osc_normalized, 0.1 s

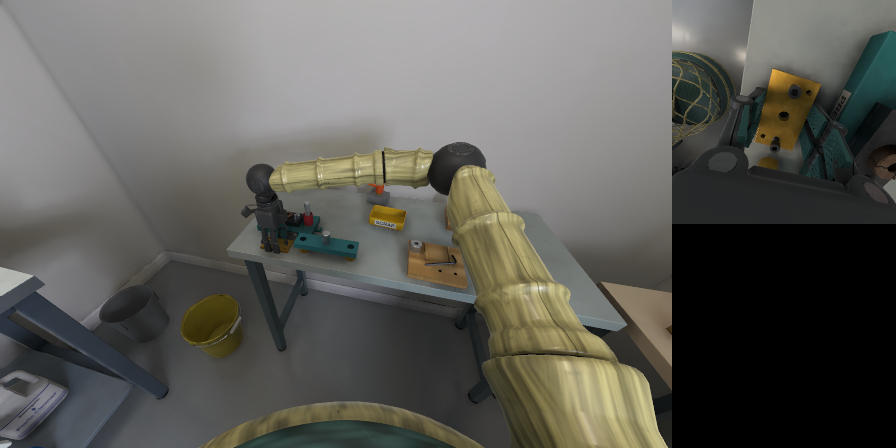R 713 133 868, 0 0 -100, 94 -33 0, 54. Camera 136 -9 1385, 78 -8 -62, -10 -99 0

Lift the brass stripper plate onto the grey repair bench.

[0.003, -0.001, -0.007, 0.001, 0.005, 0.000, -0.18]
